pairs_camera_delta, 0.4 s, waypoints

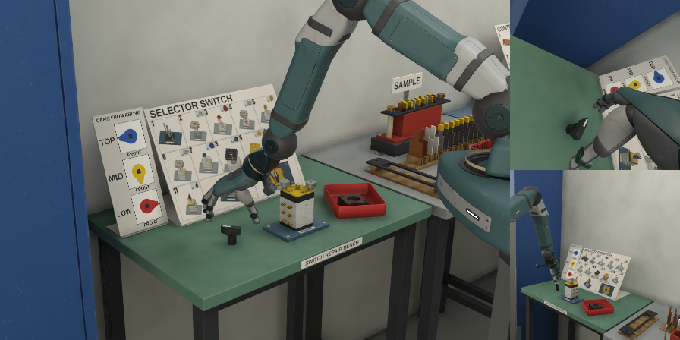R -52 108 1652, 5 80 59, -98 -7 18, 93, tips 15 -8 124, 24 100 125, 7 100 125. Base. Camera 757, 0 -93 -36

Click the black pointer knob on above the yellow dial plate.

position x=+0 y=+8 z=+3 rotation rx=+0.1 ry=+0.1 rz=+0.0 grip=-33 thumb thumb_x=+0 thumb_y=+17 thumb_z=+0 index index_x=+0 index_y=-16 index_z=+0 middle middle_x=+0 middle_y=-14 middle_z=+0 | base forward=+0 left=+0 turn_left=+0.0
